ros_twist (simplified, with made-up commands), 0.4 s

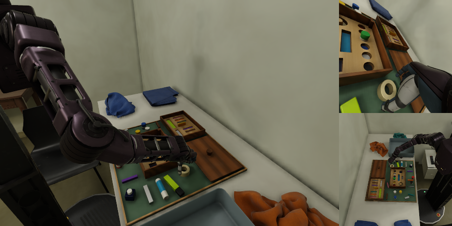R 350 -441 48, 0 0 -100, 97 25 0, 45, tips 13 0 105, 12 79 105, 5 37 62, -8 34 55, -18 33 50. Base. Camera -45 -729 573, 64 59 -49, 66 -75 -3

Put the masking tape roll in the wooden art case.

twist: {linear: {x: -0.001, y: -0.003, z: -0.029}, angular: {x: 0.00, y: 0.00, z: -0.02}}
gripper: {position: 0.039}
thumb: {thumb_x: -0.001, thumb_y: 0.010, thumb_z: 0.000}
index: {index_x: 0.000, index_y: -0.013, index_z: 0.000}
middle: {middle_x: 0.000, middle_y: 0.000, middle_z: 0.000}
ring: {ring_x: 0.000, ring_y: 0.000, ring_z: 0.000}
little: {little_x: 0.000, little_y: 0.000, little_z: 0.000}
cmd_vel: {linear: {x: 0.000, y: 0.000}, angular: {z: 0.000}}
